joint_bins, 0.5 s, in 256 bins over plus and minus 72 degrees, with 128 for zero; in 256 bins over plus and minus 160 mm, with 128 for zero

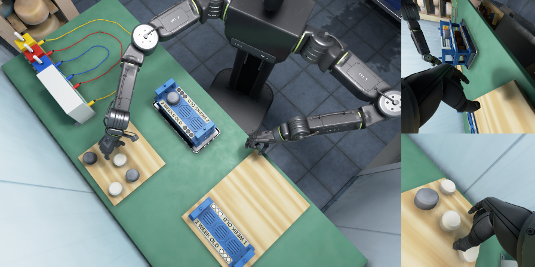R joints 96 31 -116 50 84 -46 44, 727 -310 82, 0 0 -100, 96 -27 0, 48, tips 12 -2 104, 13 81 105, 5 36 62, -8 34 55, -18 32 50. L joints 104 73 -119 131 68 -25 -36, 465 182 98, 64 1 -77, 0 100 1, 30, tips 12 -10 105, 13 -68 105, 5 -36 63, -8 -34 55, -18 -33 50. Torso joints 667. Base. Camera 764 87 1123, -24 -12 -96, -46 89 1

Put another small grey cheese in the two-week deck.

128 128 128 128 128 128 128 150 128 128 128 128 128 128 128 128 128 128 128 128 128 128 128 128 128 128 128 129 128 127 96 128 128 128 128 128 128 128 128 128 128 128 128 128 128 128 128 122 47 153
